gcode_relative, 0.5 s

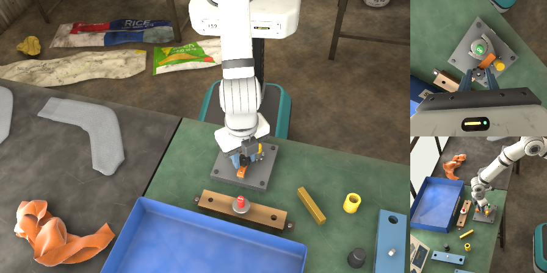R 646 134 62, 0 0 -100, -60 80 0, 30. Camera 1109 231 792, -56 -22 -80, -22 97 -12

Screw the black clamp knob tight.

G91 G1 X0.0 Y0.0 Z0.0 A0.0 B0.0 C-59.5 S0.0
